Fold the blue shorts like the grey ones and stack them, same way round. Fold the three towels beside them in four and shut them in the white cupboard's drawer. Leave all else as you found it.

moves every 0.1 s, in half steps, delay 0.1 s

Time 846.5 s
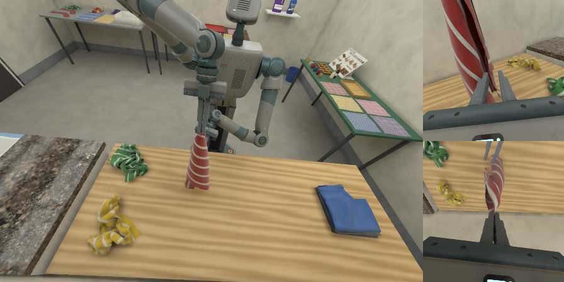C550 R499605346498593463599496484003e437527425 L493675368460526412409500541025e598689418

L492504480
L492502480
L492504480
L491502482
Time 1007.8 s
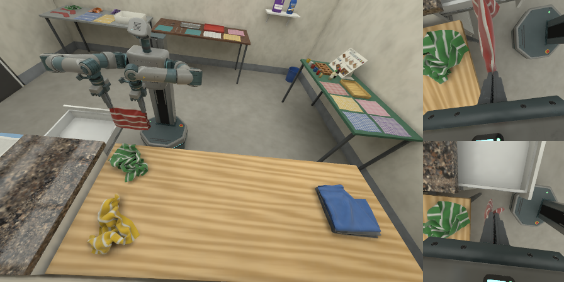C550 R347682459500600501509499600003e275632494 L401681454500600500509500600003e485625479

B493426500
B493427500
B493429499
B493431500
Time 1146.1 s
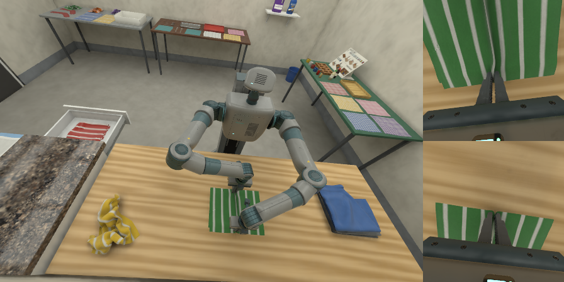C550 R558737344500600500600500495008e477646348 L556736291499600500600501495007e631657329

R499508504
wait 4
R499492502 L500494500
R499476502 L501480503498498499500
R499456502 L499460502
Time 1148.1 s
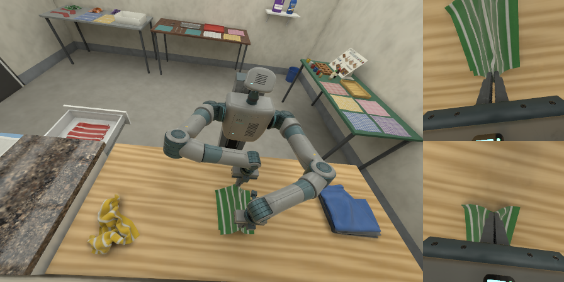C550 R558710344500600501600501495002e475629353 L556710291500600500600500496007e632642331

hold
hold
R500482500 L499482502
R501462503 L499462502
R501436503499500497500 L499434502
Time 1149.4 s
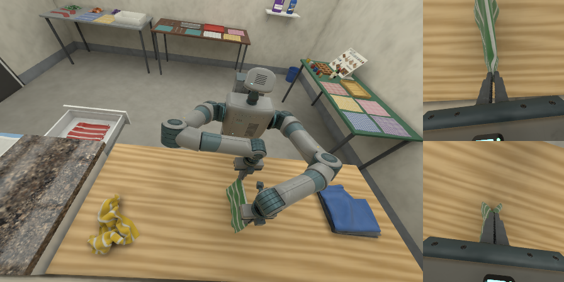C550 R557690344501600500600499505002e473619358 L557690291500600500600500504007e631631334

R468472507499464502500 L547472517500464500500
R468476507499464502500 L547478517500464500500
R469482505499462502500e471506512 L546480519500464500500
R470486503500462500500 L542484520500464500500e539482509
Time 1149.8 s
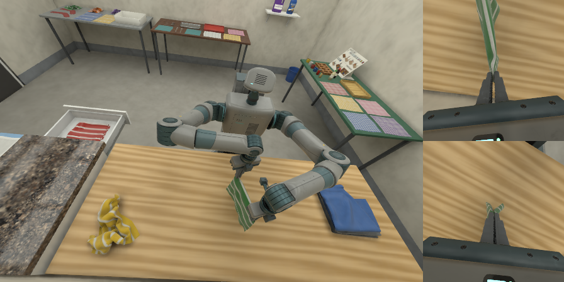C550 R551685344500600500596500526002e469620360 L565685294500600500596500526007e638627335

R471488499500462500500 L537486521500464500500
R472488495500464500500 L535490522500462500500
R473490493500464500500 L535490522500462500500
R474492489500464500500 L535492522500464500500
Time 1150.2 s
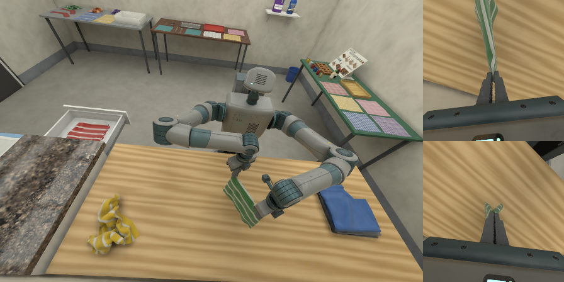C550 R547683344501600500590499544002e464621362 L570683296500600499590500543007e645624336

R473492485500464500500 L534492524500464500500
R476492484499464502500 L532492525500464500500
R475494481499464502500 L530492524502464501500
R478494478497462501500 L527494526502464501500e528486511
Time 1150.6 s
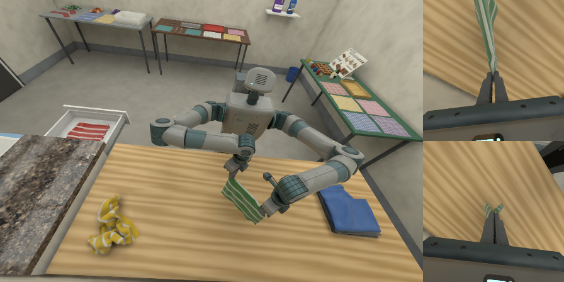C550 R542682341500600500578499562002e461624362 L576682300500600499579500562006e651623338

R480496477498462499500 L527494526500462500500e528486511
R484496478498462499500 L525496527500462500500e526486511
R488498479500464500500 L524496529500462500500
R488498477500464500500 L524498529500464500500
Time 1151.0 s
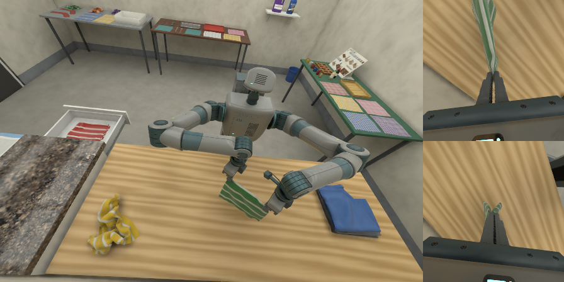C550 R539681338501600500564500577002e459626362 L580681304500600499564500577006e656620340

R489498475499464502500 L522498528500464500500
R491498476499464502500 L520498530500464500500
R492498474500464500500 L519498531502464501500
R492498472500464500500 L519498531503464499500
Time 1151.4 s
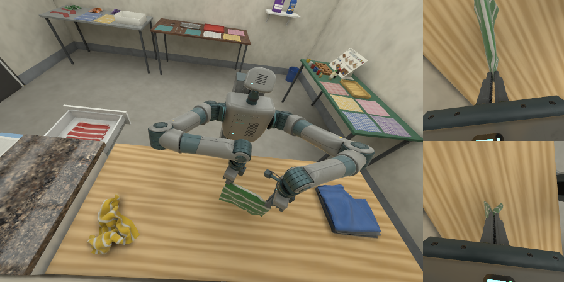C550 R538681333500600500548500588002e459629362 L583681308500600499548501588006e661619342

R493498470498464499500 L519498531503464499500
R493498468498464499500 L517498533500464500500e518486514
R493500468497464501500e507512492 L515498532500464500500
R495498471499466502500e507512492 L513498532500466500500
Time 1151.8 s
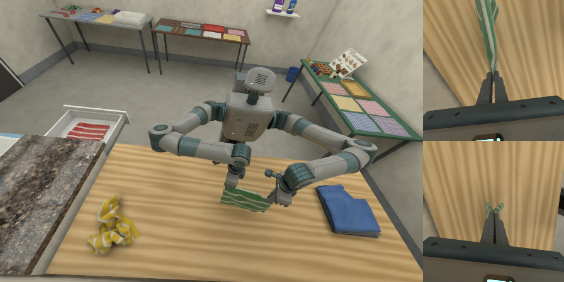C550 R536681328501600500529500596002e459631360 L586681313500600500530500595006e664617344

R494498473499468502500e509506492 L512496529500470500500
R497498478500474500500 L509498524500474500500
R497498482498482499500 L506498519500482500500
R499498489498490499500 L504498514500488500500
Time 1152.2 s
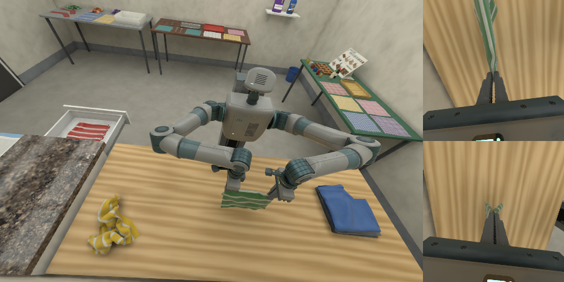C550 R536681324500600500513500599002e460632359 L588681317500600500514500599006e667614346

hold
R500498500500498500500
hold
hold
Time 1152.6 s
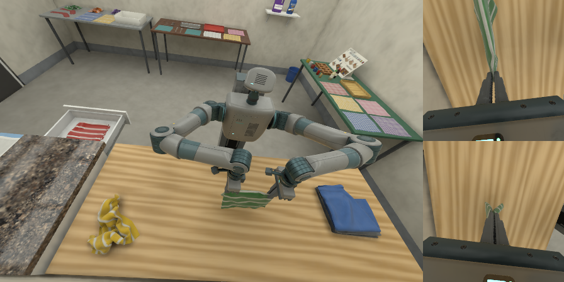C550 R535681323500600499510500599002e461633359 L588681318500600500510500599006e668614347

hold
hold
B498499500
B494496500
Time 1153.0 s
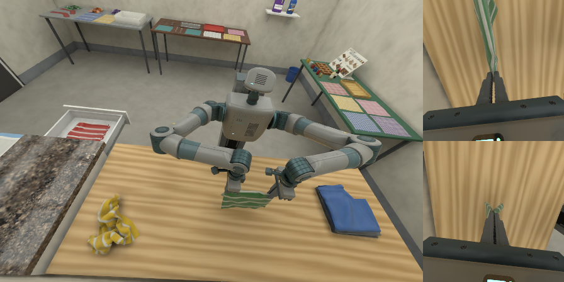C550 R535681323500600500510500600002e461633359 L588681318500600500510500599006e668614347

B487491500
B480486500
B473481500
L496496505 B467477500
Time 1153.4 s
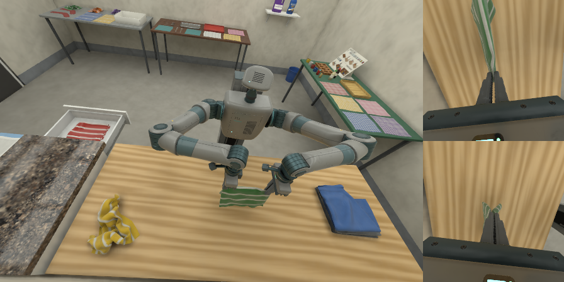C550 R532681329500600500510500600002e458633364 L585681324500600500510500599006e665614352

B461473500
B456469500
B452466499
B448464499
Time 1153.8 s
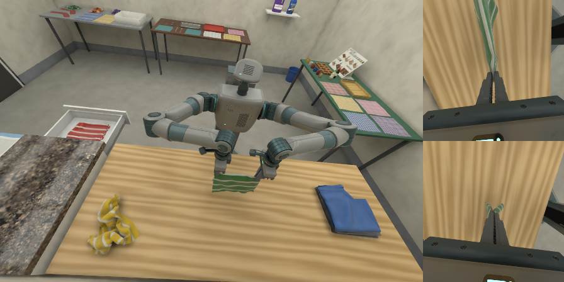C550 R523681345500600500510500599002e448633381 L576681340500600500510500599006e655614369

B445462500
B443460500
B441459500
B440459499
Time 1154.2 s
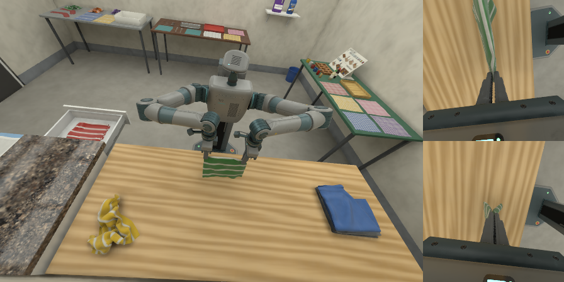C550 R507681373500600500510500599002e434633406 L559681368500600500510500599006e641614393

B440459500
B442459500
B444460500
B446463499
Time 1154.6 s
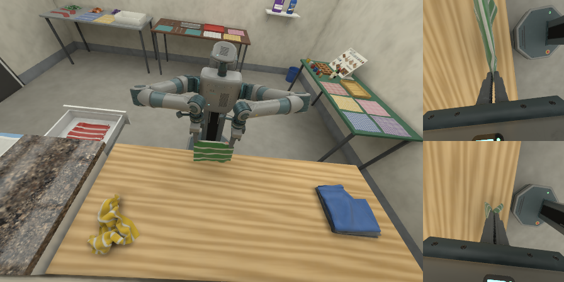C550 R492681399500600500510500599002e419633432 L544681394500600500510500599006e626614420

B450465499
B454468500
B459471500
B464475500
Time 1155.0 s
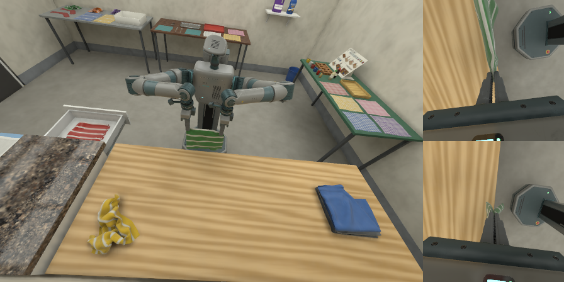C550 R479681422501600500510500599002e406633455 L531681416501600500510500599006e613614442

B470479500
B476483500
B483488500
B490493500
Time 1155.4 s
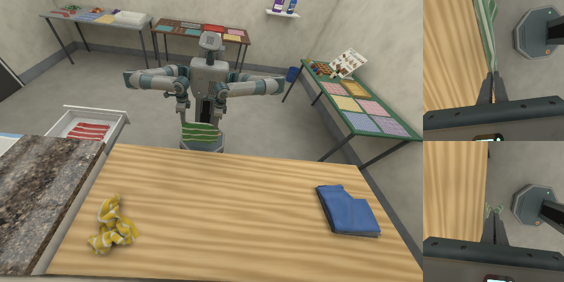C550 R471681434501600500510500599002e398633470 L524681429501600500510500599006e605614456

hold
B499497500
B500492500
B499485500
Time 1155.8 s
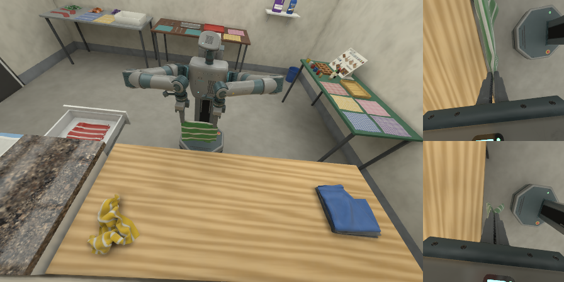C550 R470682436500600500510500599002e396633472 L523682430500600500510500599006e603614459

B498479500
B497474500
B497469500
B497465500
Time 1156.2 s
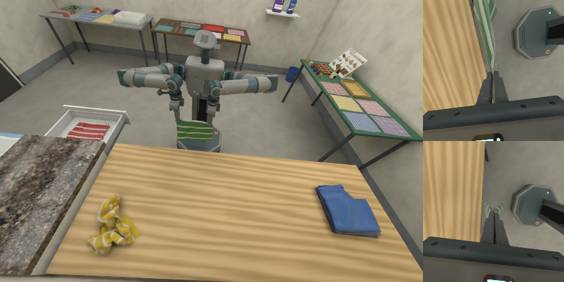C550 R461681438500600500510500599002e388633474 L513681433500600500511500599006e595614461

B496460500
B496455500
B496450500
B495447500
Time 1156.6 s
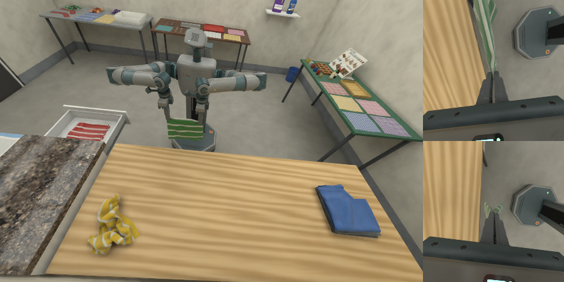C550 R444681441500600500510500599002e371633477 L496681436500600500510500599006e578614464

B495443500
B494439500
B494436500
B494433499
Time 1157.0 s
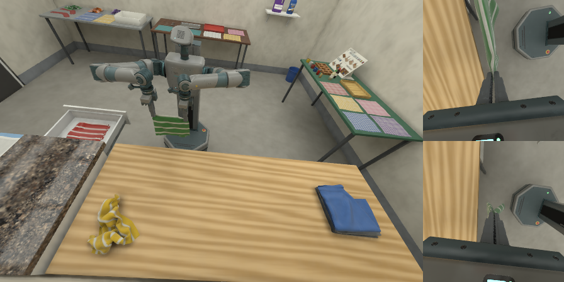C550 R419681445500600500510500599002e348633481 L472681440500600500510500599006e555614468

R499498504 B494430499
B493428500
B493427500
B493426500
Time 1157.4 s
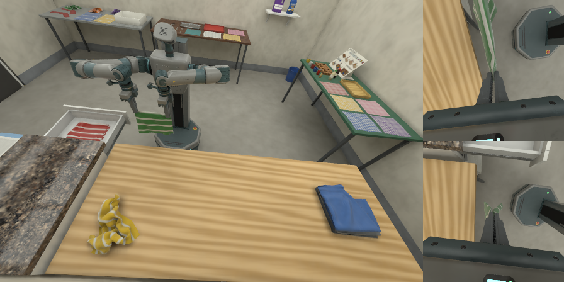C550 R389681451500600500510500599002e319633487 L442681446500600500511500599006e526614474

B493425500
B493424500
B494424500
B494424500
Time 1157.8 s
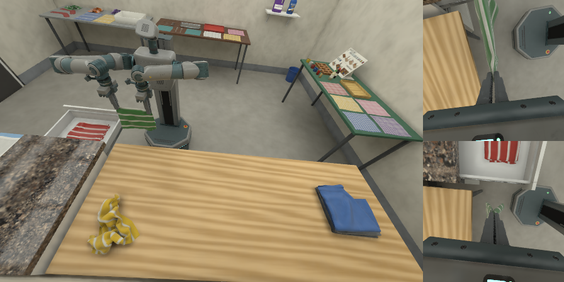C550 R358681457500600500510500599002e287633493 L410681452500600500511500599006e494614480

B493425500
B493426500
B493428500
B494430500
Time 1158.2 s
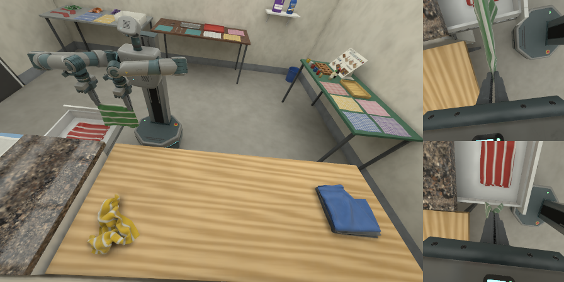C550 R326681463500600500510500599002e256633499 L379681458500600500511500599006e463614485

B494433500
B494435500
B494438500
B495441500
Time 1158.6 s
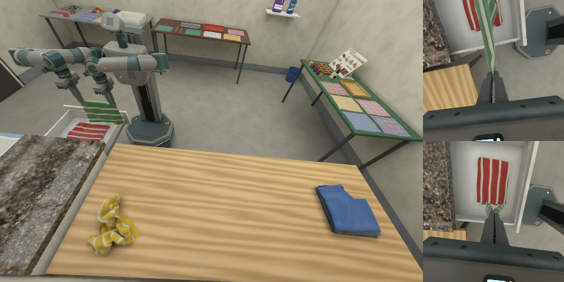C550 R298681468500600500510500599002e227633504 L351681463500600500511500599006e434614491

B495445499
B495449500
B496454500
B496458500
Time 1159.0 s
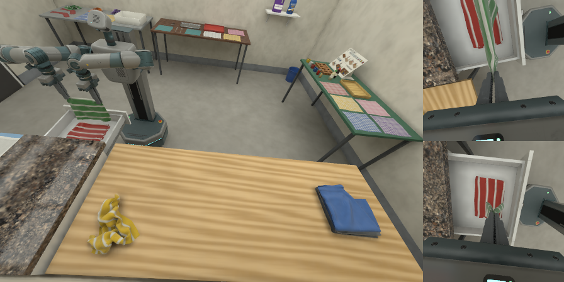C550 R275681473501600500510500599002e203633509 L328681467501600500511500599006e410614495

B497463500
B497468500
B498473500
B498478500
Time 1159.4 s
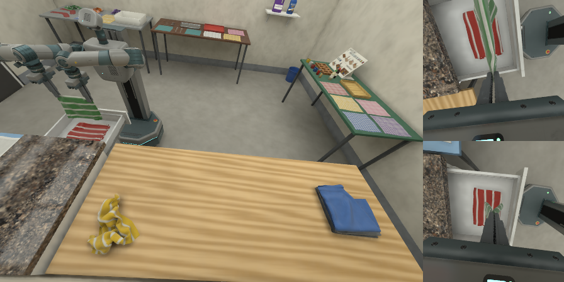C550 R260681475501600500511500599002e188633512 L313681470501600500511500599006e395614498

B498484500
B499489500
hold
hold
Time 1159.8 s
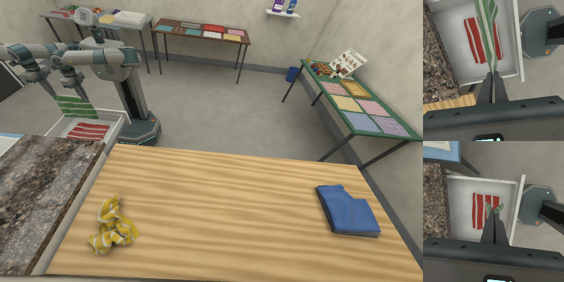C550 R254681477501600500511500599002e180633513 L307681471501600500511500599006e387614499

hold
hold
hold
hold
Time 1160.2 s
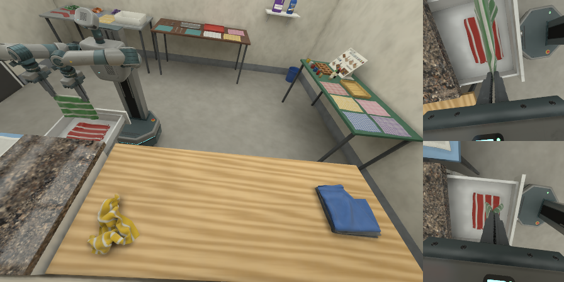C550 R255681476500600500510500599002e180633513 L307681471500600500511500599006e387614499

hold
hold
hold
hold
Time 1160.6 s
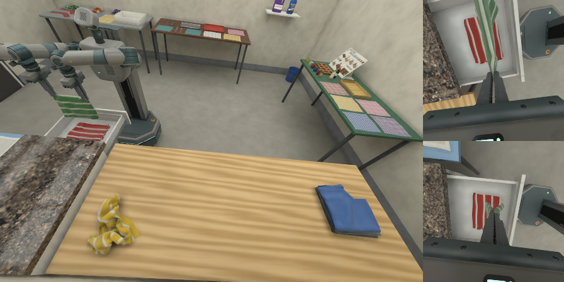C550 R255681476500600500510500599002e180633513 L307681471500600500511500599006e387614499

hold
hold
hold
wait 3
R499502491 L500502494
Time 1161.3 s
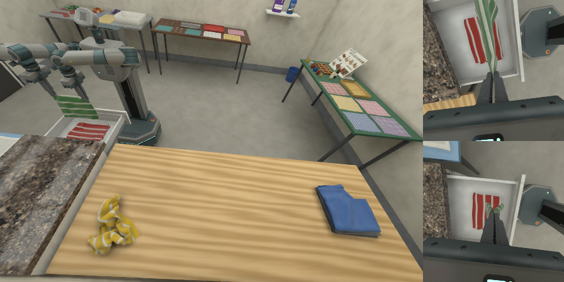C550 R255681476500600500510500599002e180633513 L307681471500600500511500599006e387614499

R499506479496498501500 L500506481496498501500
R497514457494498500500 L499514464494498500500
R498520442491496501500 L497520451491496501500
R496526434491496501500 L497526444491496501500
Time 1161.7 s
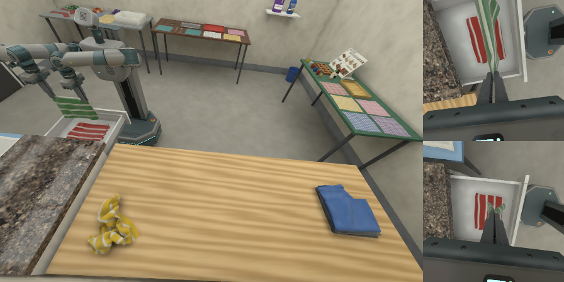C550 R254683472500600498510502599002e180634512 L307683468500600498510502599006e387615499

R497530432489496501500 L496530440489496501500
R497530432489496501500 L496532440489496501500e484520484
R496532434487496502500 L496532440489496501500e484522484
R496532436487496502500 L498534441489496501500e484522484
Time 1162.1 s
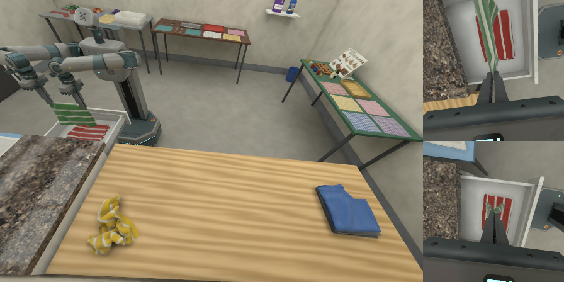C550 R254688461500600493508507599002e183637510 L306688458500600493508507599006e385618496

R496534436489496503500 L498536441489496501500e484526484
R496536436489496501500 L498536441489496503500e484526484
R498538436489496501500 L498538441489496503500
R496540434487498500500 L497540438487498502500
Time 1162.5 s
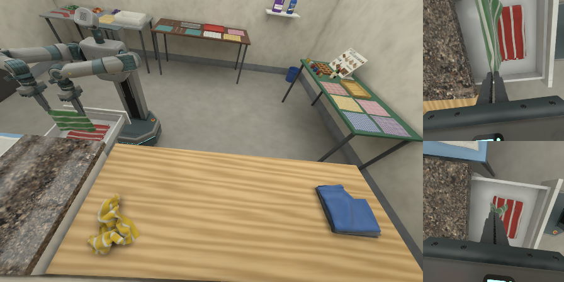C550 R253693451499599488505512599002e185640508 L306694448500599488506512599006e383621494

R497540432487498500500 L496540434487498500500
R496544429487500500500 L495542431487500500500
R498546430487500500500 L498546430487500500500
R498548434485500501500 L496548434487500500500
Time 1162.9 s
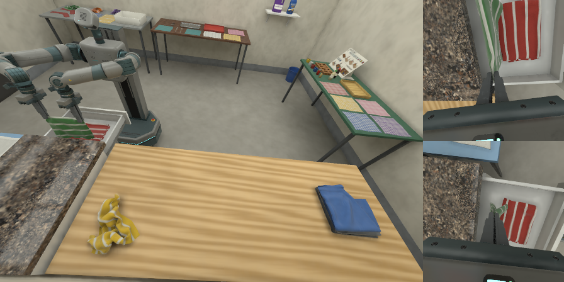C550 R252700440499598482505518598002e187645506 L305700437499598482505518598006e380626492

R498550442485500501500 L498552442487500500500e482536484
R497552457485500501500 L498552455487500502500e487530487
R497556470487500500500 L499556470487500502500
R499564485489500501500 L499562483487500502500
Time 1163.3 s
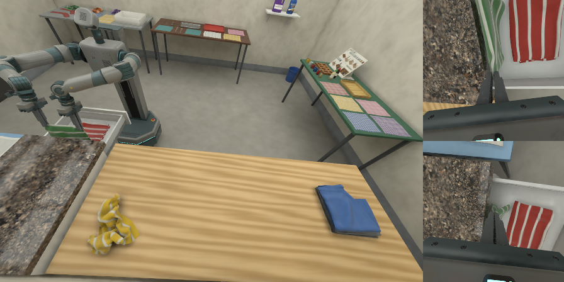C550 R252709431499597475505525597002e189649504 L305709428499597476505524597006e377631489

R500568494489500501500 L500568494489500501500
R501566503 L501566503491500501500
R500556513492500499500 L502556513492500499500
R502542532492500499500 L501542534492500499500
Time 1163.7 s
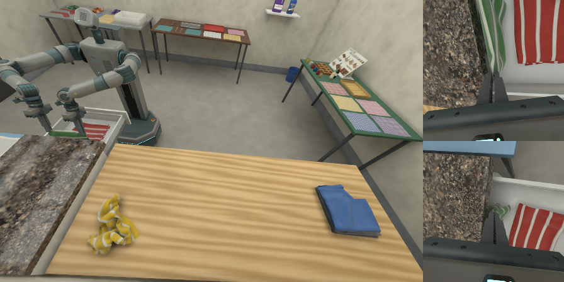C550 R252719429498595470505530595002e188656504 L305719427498595470505530595006e378636488

R503532556 L503532556494500500500e518504504
R504524571494500500500 L502524572494500500500
R504520579e464506520 L504520579496500501500
R503518581 L504518579
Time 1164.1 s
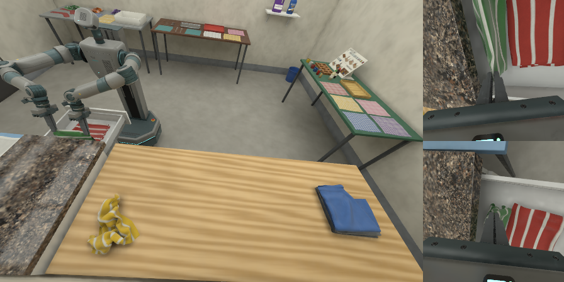C550 R252724435498594466505534594002e183659506 L305725433499594467505533594006e381637489

R502518577 L505518575
R502514570 L504514571e512498502
R503512562 L505512563e508496501
R502508551 L504508552
